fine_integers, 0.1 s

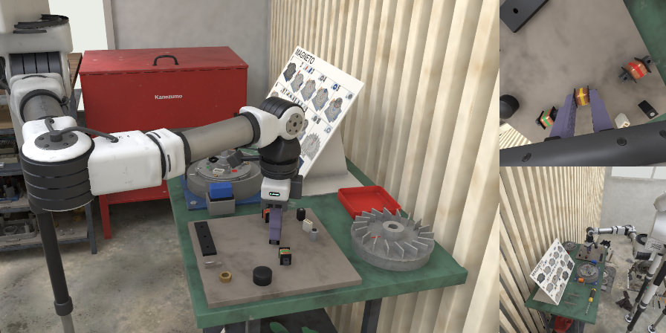R 696 -128 28, 1 0 -100, 16 99 0, 21. Base. Camera 636 -888 519, 1 90 -43, 100 0 2
69643,-12820,2803,2527,31255,-6,2079,0,0,0

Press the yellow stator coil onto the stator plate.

69644,-12819,3404,2529,31260,-17,38,1,7,3
